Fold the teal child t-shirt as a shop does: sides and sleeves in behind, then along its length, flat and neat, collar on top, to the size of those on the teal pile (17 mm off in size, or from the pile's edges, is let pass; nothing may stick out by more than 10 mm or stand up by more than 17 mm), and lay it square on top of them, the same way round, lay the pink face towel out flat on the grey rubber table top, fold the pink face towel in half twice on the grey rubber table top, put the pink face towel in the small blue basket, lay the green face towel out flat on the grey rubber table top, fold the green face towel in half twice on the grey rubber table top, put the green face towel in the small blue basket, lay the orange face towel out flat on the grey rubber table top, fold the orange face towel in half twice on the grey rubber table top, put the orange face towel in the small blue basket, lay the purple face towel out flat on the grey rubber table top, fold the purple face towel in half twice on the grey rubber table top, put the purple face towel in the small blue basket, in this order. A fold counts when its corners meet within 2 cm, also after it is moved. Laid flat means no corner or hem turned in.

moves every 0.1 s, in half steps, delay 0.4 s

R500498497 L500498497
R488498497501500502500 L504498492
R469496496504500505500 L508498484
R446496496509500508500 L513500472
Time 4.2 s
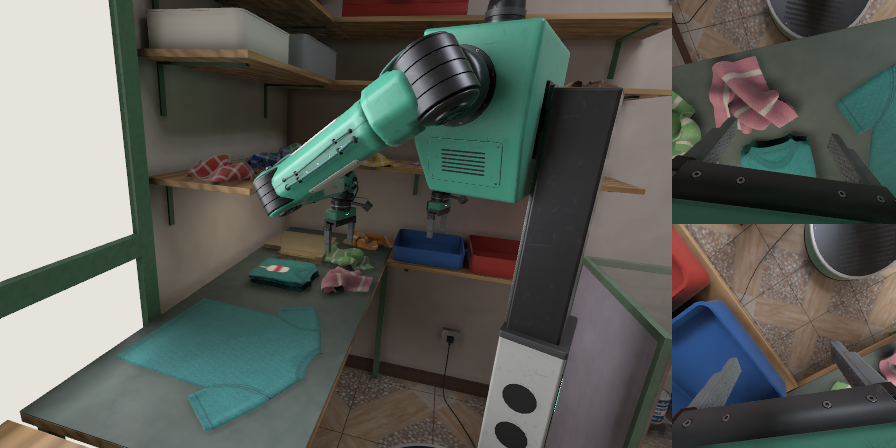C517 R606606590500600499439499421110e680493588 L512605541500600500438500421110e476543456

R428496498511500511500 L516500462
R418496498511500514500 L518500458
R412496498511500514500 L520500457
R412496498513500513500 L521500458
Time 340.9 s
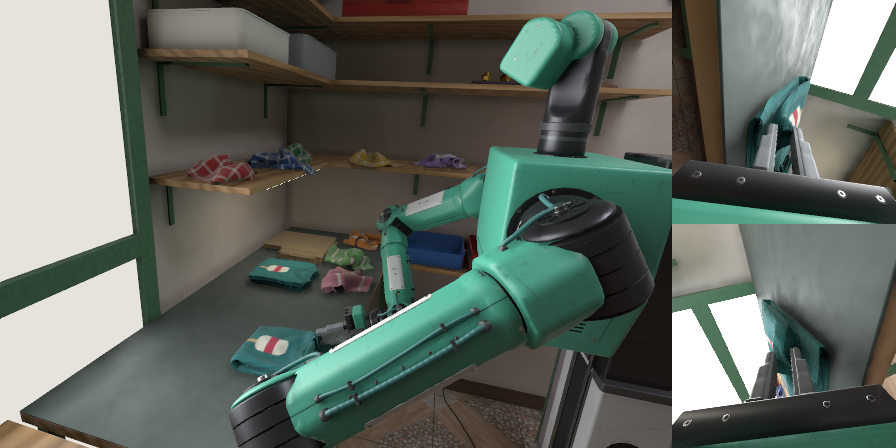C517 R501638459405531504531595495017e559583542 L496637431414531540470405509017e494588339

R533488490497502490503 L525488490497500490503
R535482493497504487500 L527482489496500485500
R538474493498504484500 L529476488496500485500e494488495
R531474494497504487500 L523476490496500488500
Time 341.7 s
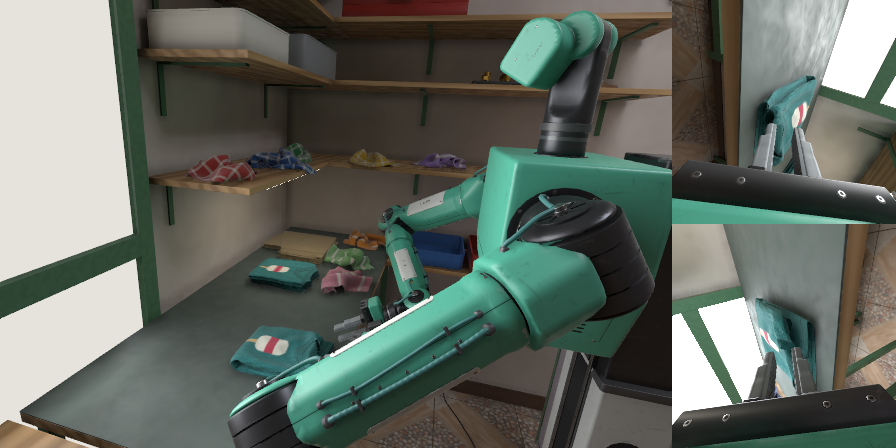C517 R513633457410544505543590491020e560583543 L506632427419543539458410512020e494588337

L502498499
R502498499498500501500
R502496503493504501500 L500494497506496498500
R502492506486510498500e508498507 L501490494512490493500
R503488508479514499500e513500510 L500488490519486488500
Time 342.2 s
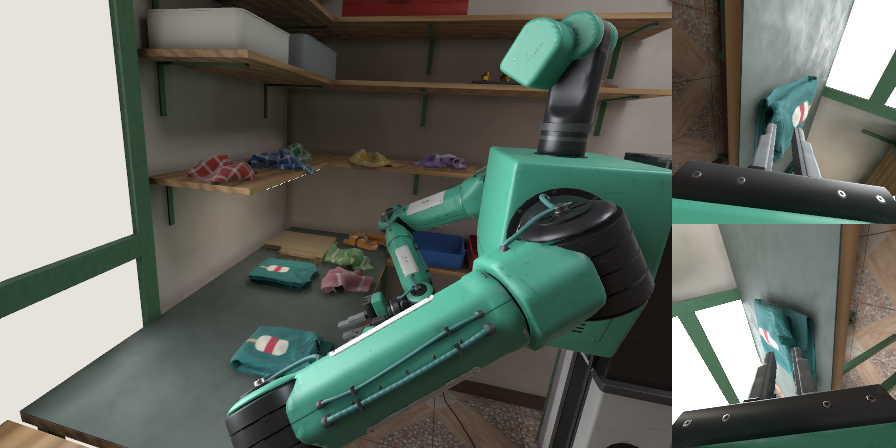C517 R515631456412547506546588490020e560583543 L508631426420547538455412513020e493587336

R505486509472516499503e521502511 L499488488523482484503
R506486511469518499500 L498488491526480485500
R505486509470520498500 L498488491526480485500
R503488508472520499500 L498488491525482483500
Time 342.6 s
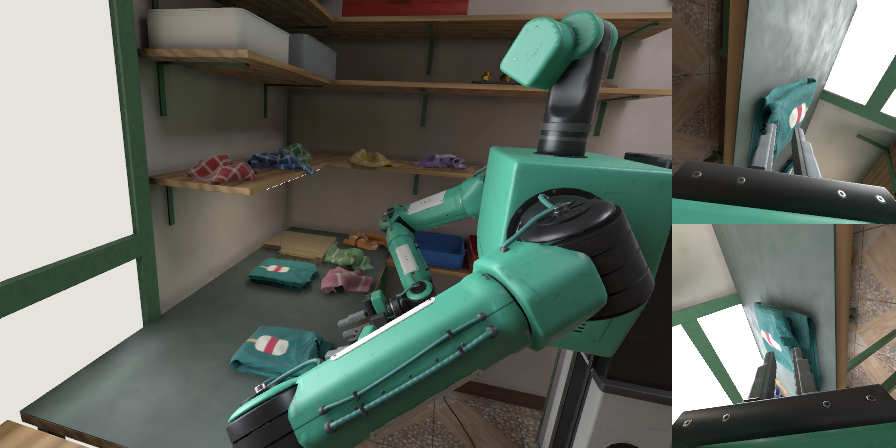C517 R515630457412548507546587481020e561583544 L507630426420547537451413506020e494588335

R503490508470518501500 L498490491525482483500
R503490508469518499500 L498490494526480485500e512510483
R502490506470518498503 L499492496526480485503e512510486
R499492506470518498500 L498492497526482485500e513512485
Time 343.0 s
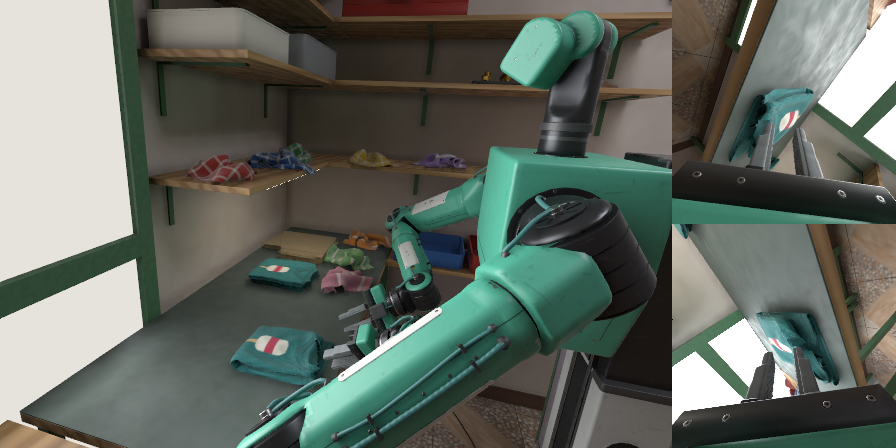C517 R516627460414551508543579456023e566584547 L507627424421550535442421481023e497591330

R499494506470520498504 L496494495525482483500e515512483
R501494504472520499500 L496494495525480483500
R500492503470518501500e515502506 L498494497526480485500
R498494504469518499500 L498496497525482486500
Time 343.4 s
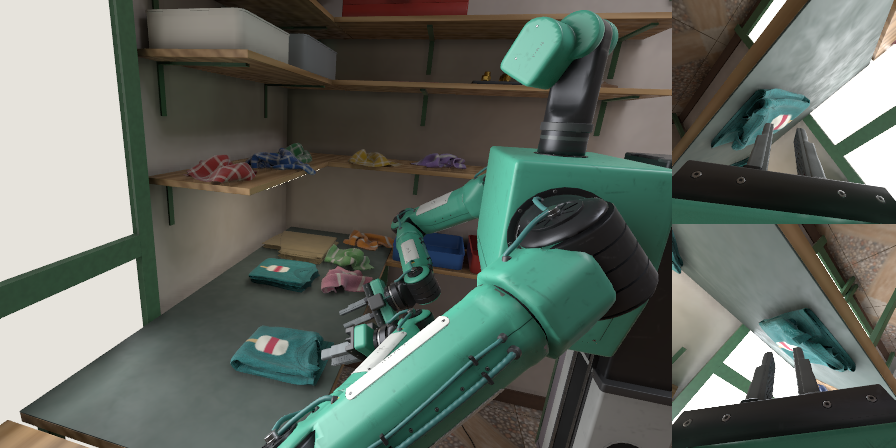C517 R516626461416554508536566434023e572586548 L506626423422553534437435458026e501594326

R496496505470518498500 L498496497523482484503
R498496504472518499500 L496496498525480483500
R497496502472518499503 L494496499526480485503
R496498501469520499500 L494496499526482485500e513506487
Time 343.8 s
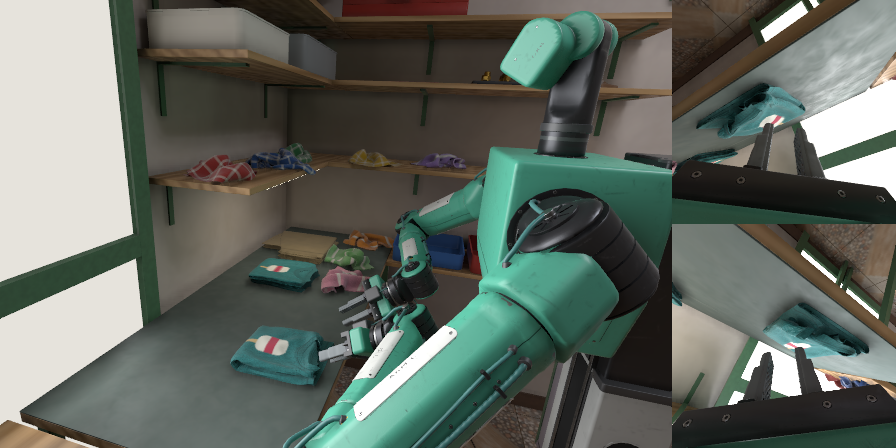C517 R516625462418557507525547416027e576588550 L505625422424556533438453438026e504597322

R494498502469520499500 L496498501526482485500
R494498502470518498500 L496498501526480485500
R494498502470518498500e512502503 L496498501525480483500
R494498502472518499500 L493498501525482483500
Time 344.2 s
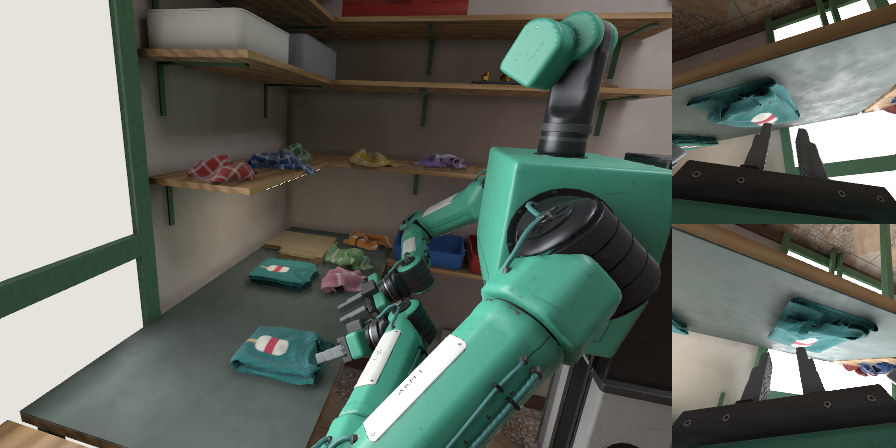C517 R514624463420559506513527405030e580589551 L504624422426559533443474422030e508601319

R491498502470518501503 L491498502526482485503
R491498502469520499500 L491498502526480485500
R491498502470520498504 L491498502525480486500e512510496
R490500503472518499500 L491500505525480486500e511508494
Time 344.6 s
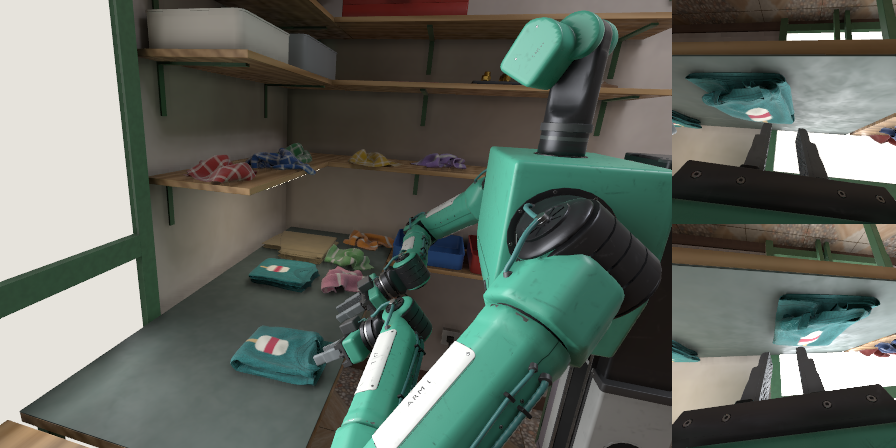C517 R513624464421562503501506400030e583591551 L502624422429561534452494412030e512603317

R486502501470516498505 L486502505524482482506e511506494
R471514502476508488500 L475514514516492478500e501498494
R457526503481498479503 L463528521508502474503e486486498
R455528504487494480500 L459530522502506476500
